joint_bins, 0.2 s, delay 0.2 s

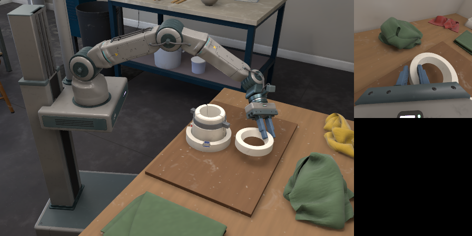R joints 8 61 6 62 -73 57 -87, 777 -236 884, 25 -78 -57, -86 -45 24, 25. Torso joints 473. Base. Camera 533 -1280 1615, -7 84 -54, 100 9 1

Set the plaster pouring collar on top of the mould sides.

128 127 128 128 128 128 127 0 128 128 128 128
